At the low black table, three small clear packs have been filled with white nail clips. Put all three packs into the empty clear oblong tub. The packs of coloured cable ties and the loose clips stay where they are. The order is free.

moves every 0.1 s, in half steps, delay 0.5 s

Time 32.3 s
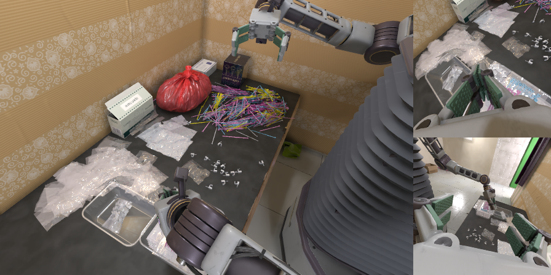C544 R537559397474531409405508530112e649561434 L484622321468571563589500545000e586572229

L488468500498500500500
L478454500496500500500
L468444498496500500500
L466442498496500498500
L474450500
L484466500
L492482498
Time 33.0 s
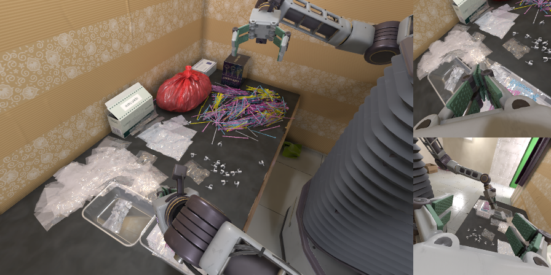C544 R537559397474531409405508530112e649561434 L483618321468571563589500545000e583571229

hold
hold
hold
hold
hold
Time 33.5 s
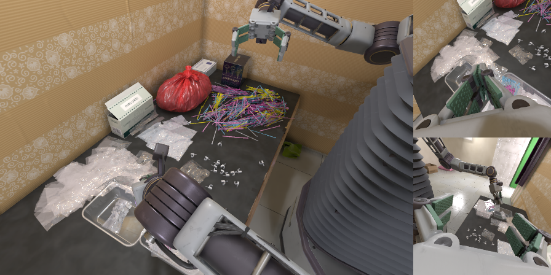C544 R537559397474531409405508530112e649561434 L476607321469573561589500545000e577568230

hold
hold
hold
hold
hold
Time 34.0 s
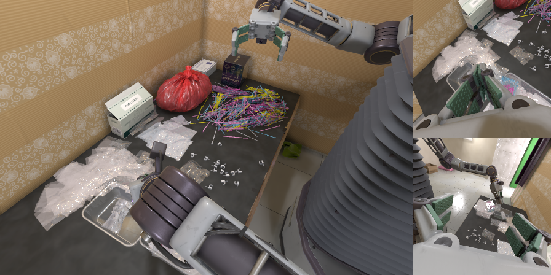C544 R537559397474531409405508530112e649561434 L475607321469573561589500545001e577568230

hold
hold
hold
hold
hold
